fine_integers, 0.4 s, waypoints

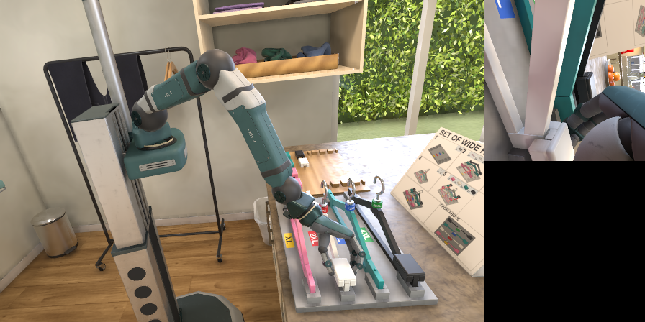R 481 -500 71, -11 -57 -81, 98 -18 -1, 36, tips 15 20 124, 21 71 125, 5 71 126. Base. Camera 169 -946 603, 18 90 -39, 97 -24 -10
48107,-50013,7082,20565,17110,-6648,3643,1518,1951,12437,2052,7094,12539,464,7093,12558,0,0,0

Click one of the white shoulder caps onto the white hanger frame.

48129,-50019,6119,20614,17110,-6685,2186,1813,4516,11747,1995,5379,12054,504,6297,12364,-110,-1,1
